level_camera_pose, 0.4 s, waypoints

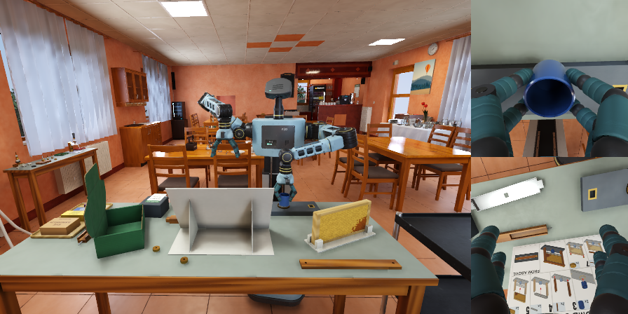R -57 268 1151, 0 100 0, 98 0 -19, 112, tips 19 -66 131, 19 66 131, -19 66 131, -19 -66 131. L 242 487 1087, 0 100 -1, -100 0 7, 35, tips 19 26 130, 19 -26 130, -19 -26 130, -19 25 130. Base. Camera 590, 0 24 97, 100 2 0
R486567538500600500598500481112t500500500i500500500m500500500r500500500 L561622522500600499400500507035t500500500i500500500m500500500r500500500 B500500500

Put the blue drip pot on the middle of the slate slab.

L563627536500600501401500486021t499486496i500521493m500521493r500479493
